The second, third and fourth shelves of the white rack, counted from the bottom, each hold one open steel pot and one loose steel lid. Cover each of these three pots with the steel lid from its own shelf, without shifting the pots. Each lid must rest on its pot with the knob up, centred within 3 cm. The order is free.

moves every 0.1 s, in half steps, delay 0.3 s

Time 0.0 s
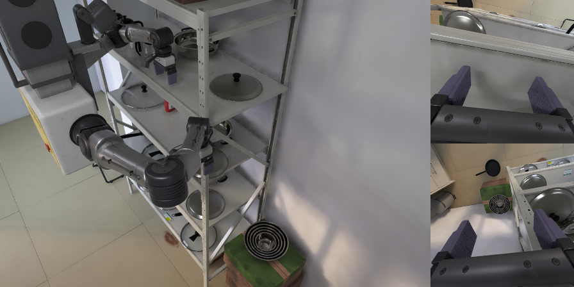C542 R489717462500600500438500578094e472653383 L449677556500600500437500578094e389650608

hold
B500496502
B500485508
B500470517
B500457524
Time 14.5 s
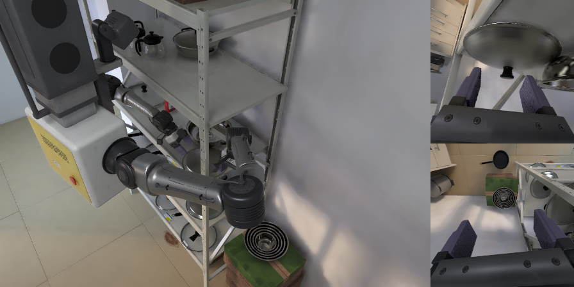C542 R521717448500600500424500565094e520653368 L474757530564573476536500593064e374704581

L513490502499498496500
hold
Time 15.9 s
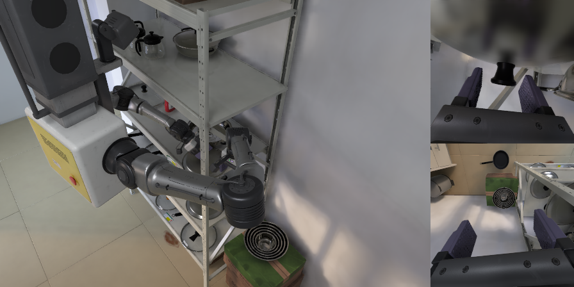C542 R521717448500600500424500565094e520653368 L496764526573564475532500595056e390714571

L500500500500500500465
hold
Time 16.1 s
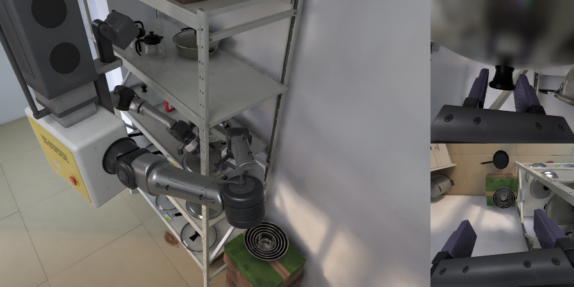C542 R521717448500600500424500565094e520653368 L496765526573564475532500595038e392713571

hold
hold
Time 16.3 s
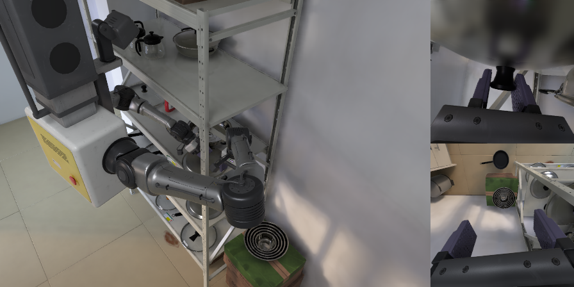C542 R521717448500600500424500565094e520653368 L496765526573564475532500595034e392713571

L485496490500498500500
L471490481500496500500
L458482474500494500500
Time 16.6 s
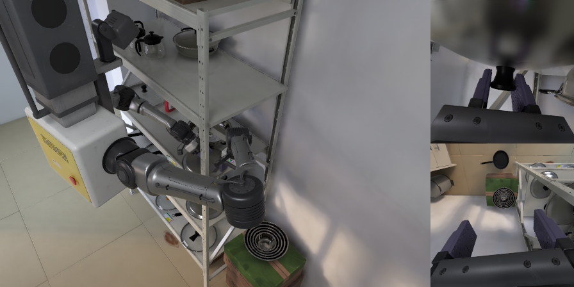C542 R521717448500600500424500565094e520653368 L496765526573564475532500595034e392713571

L454474475500492500500
L454464475500490500500
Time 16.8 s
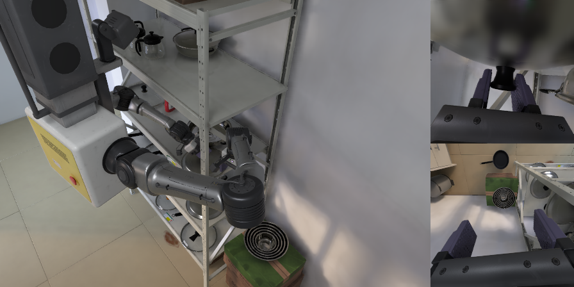C542 R521717448500600500424500565094e520653368 L494765525573564476531500595034e391714571

L455454480500488500500
L465442484500488500500
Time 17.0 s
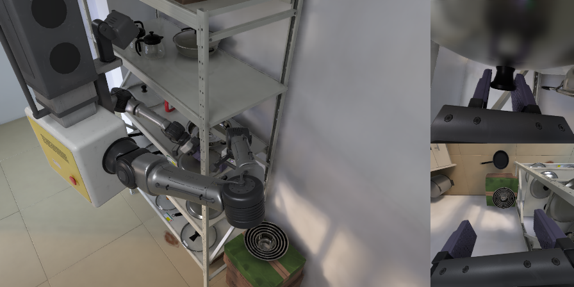C542 R521717448500600500424500565094e520653368 L490763522573564478529500596034e387716571

L475438491500486500500
L487444498500488500500
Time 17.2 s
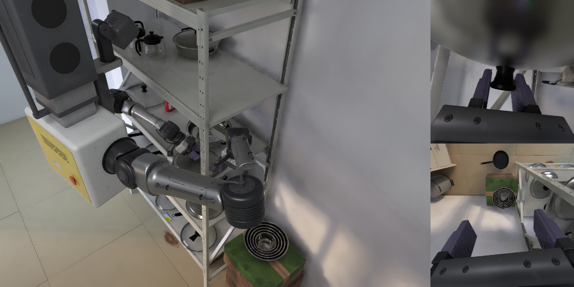C542 R521717448500600500424500565094e520653368 L484759520574564481525500597034e383718572

L496458501500492500500
L499476501
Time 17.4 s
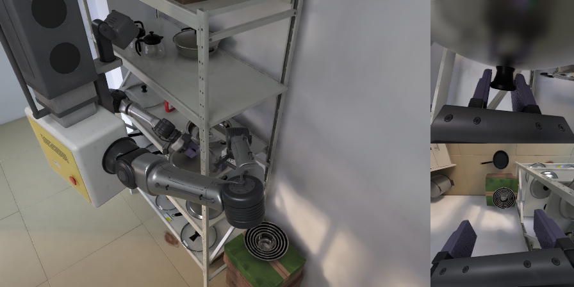C542 R521717448500600500424500565094e520653368 L481752518575565485520500598034e380718573

L500490500
hold
